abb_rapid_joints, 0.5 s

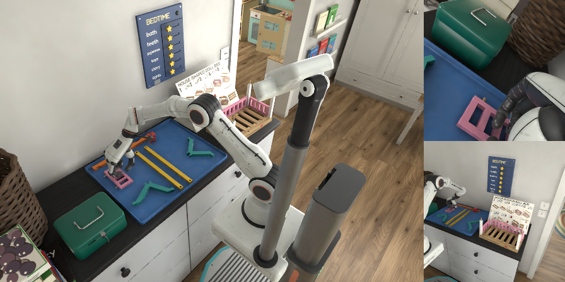R joints -9 47 75 25 69 -121, 694 238 31, 0 -1 -100, 4 100 -1, 4, tips 24 48 154, 25 85 157, 8 61 106, -14 57 94, -30 56 84. Torso joints 571. Base. Camera -237 675 1086, 49 -57 -67, -75 -66 2
MoveAbsJ [-9.1,46.8,74.7,24.6,68.6,-121.0], vmax, fine, tool0;
g_MoveTo 4.0;
Set_thumb [24.3,48.1,154.5];
Set_index [25.5,85.5,157.2];
Set_middle [8.4,61.3,105.7];
Set_ring [-14.0,57.2,93.9];
Set_little [-30.3,55.7,84.3];
Set_torso [570.6];
Set_base [0.0,0.0,0.0];

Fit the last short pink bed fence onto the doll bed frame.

MoveAbsJ [-8.8,49.3,75.0,27.2,66.5,-123.3], vmax, fine, tool0;
g_MoveTo 4.2;
Set_thumb [24.2,47.8,154.1];
Set_index [25.3,85.1,157.4];
Set_middle [8.3,61.4,105.9];
Set_ring [-14.1,57.1,93.4];
Set_little [-30.0,55.8,84.2];
Set_base [-0.2,-0.3,0.0];
